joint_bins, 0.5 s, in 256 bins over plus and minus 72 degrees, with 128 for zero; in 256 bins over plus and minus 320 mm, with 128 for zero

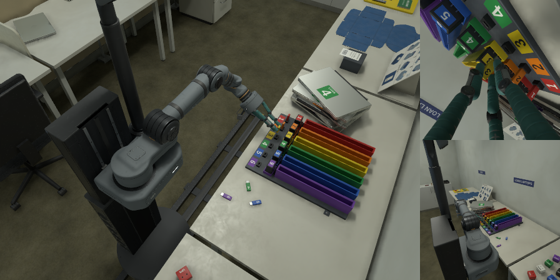R joints -84 -2 78 61 -91 75 21, 358 623 88, 85 0 -53, -53 -1 -85, 21. Torso joints 796. Base. Camera 591 -326 1192, -33 51 -79, 84 54 0

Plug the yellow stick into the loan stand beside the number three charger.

127 128 136 117 127 132 125 0 128 128 128 128
